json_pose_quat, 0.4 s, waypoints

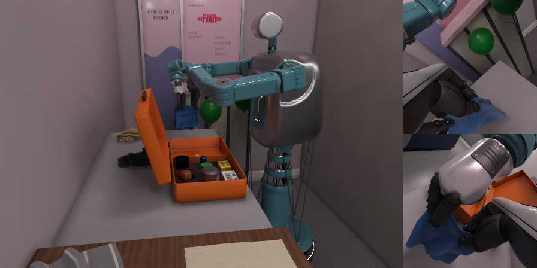R 514 -96 987, 0 0 -100, 1 100 0, 1, tips 16 34 125, 23 49 125, 4 50 126. L 439 -96 986, 0 -1 -100, 0 100 -1, 0, tips 14 -36 125, 21 -51 126, 4 -51 126. Base. Camera 620 1407 1340, -13 -94 -31, -99 14 0
{"right": {"position": [0.514, -0.096, 0.987], "rotation": [0.002, -0.004, -1.000, -0.001], "gripper": 0.001, "thumb": [0.016, 0.034, 0.125], "index": [0.023, 0.049, 0.125], "middle": [0.004, 0.050, 0.126]}, "left": {"position": [0.439, -0.096, 0.986], "rotation": [0.000, 0.000, -1.000, 0.003], "gripper": 0.000, "thumb": [0.014, -0.036, 0.125], "index": [0.021, -0.051, 0.126], "middle": [0.004, -0.051, 0.126]}, "base": [0.000, 0.000, 0.000]}

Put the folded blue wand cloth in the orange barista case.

{"right": {"position": [0.461, 0.044, 0.924], "gripper": 0.000, "thumb": [0.016, 0.050, 0.120], "index": [0.021, 0.040, 0.122], "middle": [0.004, 0.046, 0.124]}, "left": {"position": [0.388, 0.044, 0.924], "thumb": [0.016, -0.052, 0.120], "index": [0.020, -0.042, 0.123], "middle": [0.004, -0.046, 0.124]}}
